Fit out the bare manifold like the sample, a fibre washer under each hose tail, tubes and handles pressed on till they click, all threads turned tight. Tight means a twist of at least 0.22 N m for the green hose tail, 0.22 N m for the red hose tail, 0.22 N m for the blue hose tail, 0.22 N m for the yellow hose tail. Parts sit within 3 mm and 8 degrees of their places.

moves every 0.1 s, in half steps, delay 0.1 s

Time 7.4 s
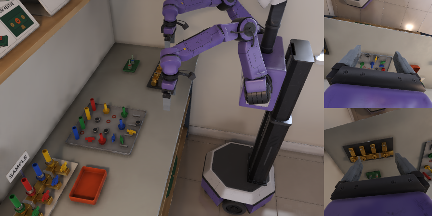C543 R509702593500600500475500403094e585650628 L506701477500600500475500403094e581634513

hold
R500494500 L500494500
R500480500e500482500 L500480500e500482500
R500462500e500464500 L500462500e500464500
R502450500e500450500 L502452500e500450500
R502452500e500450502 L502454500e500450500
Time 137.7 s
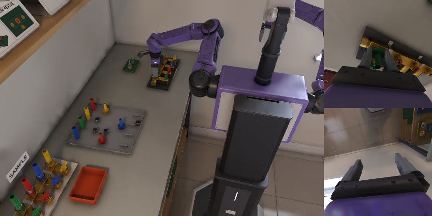C543 R645691588500600500403500526094e680639511 L489746589500600500503500600035e559658557

hold
hold
L502492500
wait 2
L504492499500514500500
L504492499500524500500
L502492500500522500500
hold
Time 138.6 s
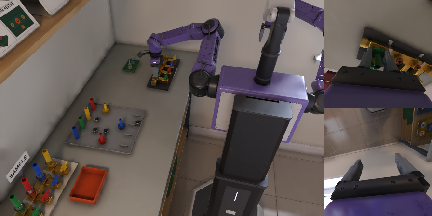C543 R645691588500600500403500526094e680639511 L489746589500600500509500600035e559658556

hold
hold
L502492500500504500513
hold
hold
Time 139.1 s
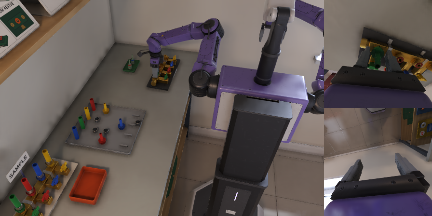C543 R645691588500600500403500526094e680639511 L489745589500600500514500599048e559658556

hold
L498490498e506502499
L498468498
L499440496
L499416494500498500500
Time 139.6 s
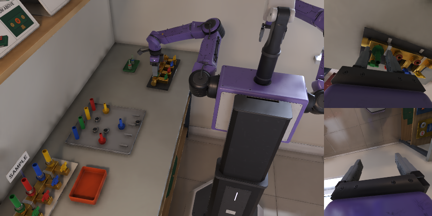C543 R645691588500600500403500526094e680640511 L489741589500600500514500599048e560657556

L489410474500490500500e505460475
L471418443500478500500e499462476
L453438415500466500500e490468481
L444458401500460500500e479472488
L441478393498456500500e473480495
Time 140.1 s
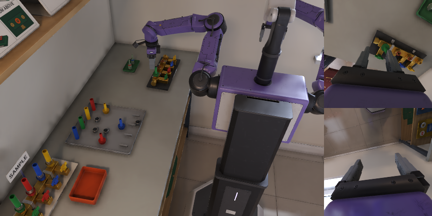C543 R645691588500600500403500526094e680640511 L483723578500600501499499600048e560648550

L440490389498456500500e465486499
L440498389498456500503e458490504
L440502389500456500500e450494506
L440506391500456500500e442496507
L440510389500456500500e434498507
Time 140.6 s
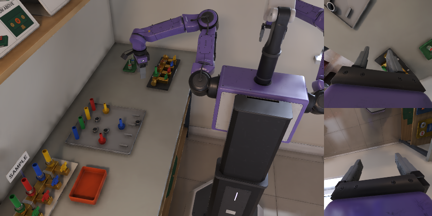C543 R645691588500600500403500526094e680639511 L469721552500600501464499593051e551644550

L438512390498456500500e428500506
L440516389498456500500e419504503
L440518391498456500500e414506498
L440518391498456502500e409508493
L438520392498456502500e406510486
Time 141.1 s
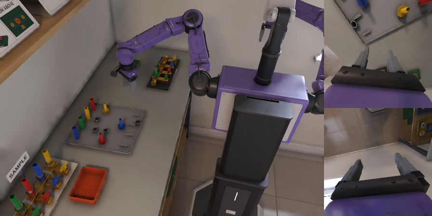C543 R645691588500600500403500526094e680640511 L455724526501600501433500574051e533644550

L438522390498456502500e401514480
L438524390500456500500e399518473
L438524390500456500500e398522465
L438526392498456500500e400526458
L438528392498456502500e403530451
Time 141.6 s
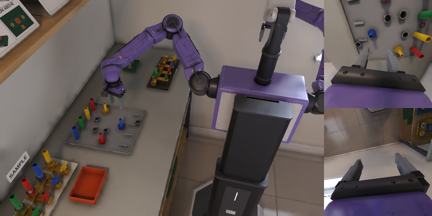C543 R645691588500600500403500526094e680640511 L441730501501600501411500546051e510647544

L441528393498456502500e408534446
L444530397500458502500e413538441
L448528408500464502500
L455526423498470502500
L467526445498478502500
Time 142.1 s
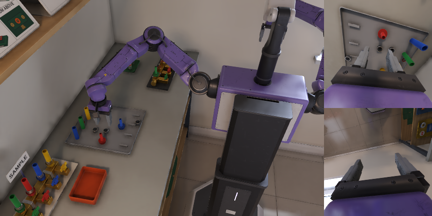C543 R645691587500600500403500526094e680640511 L428736477500600501401500514051e488655531

L479528467498486502500
L489524484
L495514495500498500500
hold
hold
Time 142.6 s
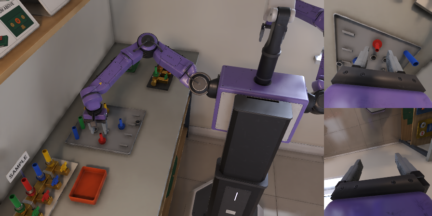C543 R645691588500600500403500526094e680639511 L424741471500600500400500505051e482660526

hold
hold
hold
L498502500
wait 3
L504528499498498500500
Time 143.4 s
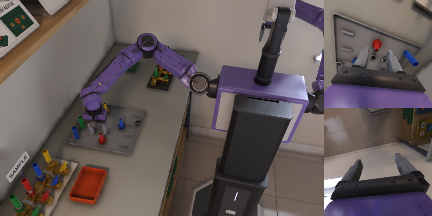C543 R645691588500600500403500526094e680639511 L424742471500600501400500505051e482660525

L507556497
L507572497
L504568497
L500552500
L500536500
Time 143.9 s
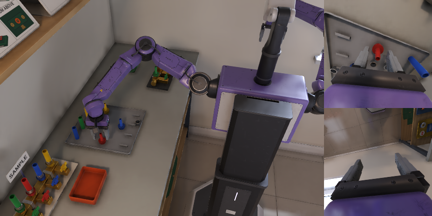C543 R645691588500600500403500526094e680639511 L425753470500600500400500505051e479664524

L500520500
L502512500
hold
L500502500
hold
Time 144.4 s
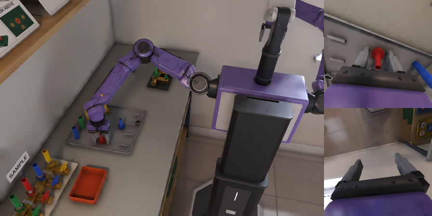C543 R645691588500600500403500526094e680639511 L425759470500600500400500505051e478666523

L500500500500500500460
L500500500500500500460
L500500500500500500465
hold
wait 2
L502476500
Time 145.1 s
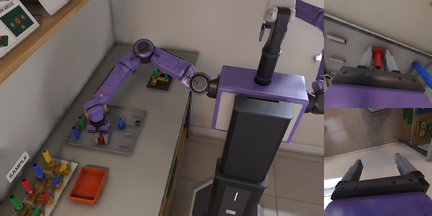C543 R645691588500600500403500526094e680639511 L425759470500600500400500505035e478666523

L503452504
L510428519500496500500e528468527
L521418537500492500500e542458539
L532418563500488500500e559450552
L543426583500486500500e574446557
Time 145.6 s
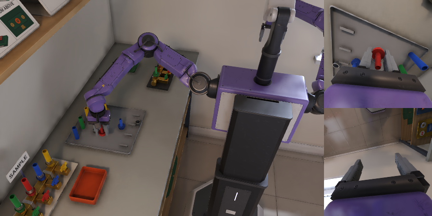C543 R645691587500600500403500526094e680639511 L427745475499600499400499501035e483660528

L549438598500482500500e585450561
L555448606502480498500e591458560
L556456609502480498500e594466555
L558462611502480498500e599472550
L558468613500480498500e600478544
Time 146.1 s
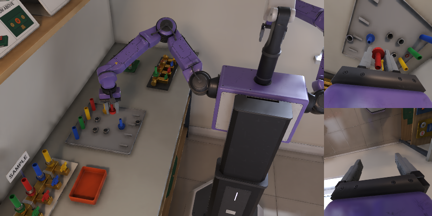C543 R645691588500600500403500526094e680639511 L439732498499600499401499487035e503649542

L558472613502480498500e601484538
L559476615502480498500e599490530
L559480615502478500500e598494524
L557482615500478500500e595496516
L557484615500478500500e588498512
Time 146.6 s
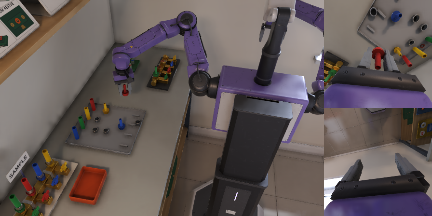C543 R645691588500600500403500526094e680640511 L453726525499600499405499470035e527646551

L559488615502480498500e583500507
L559490617502480498500e576502502
L559494617502480498500e569506499
L559494617502478500500e563508498
L559496617502478500500e555508498
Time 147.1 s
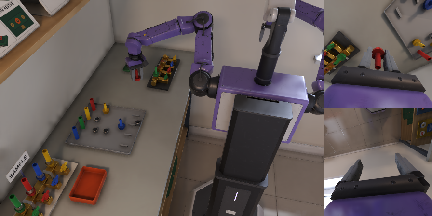C543 R645691588500600500403500526094e680640511 L466724552500600499411499455035e546647552

L559498619502478500500e547510499
L559502617502480500500e536512499
L559506617502480500500e529514503
L557510617502478500500e521516504
L557514615502478500500e514520508
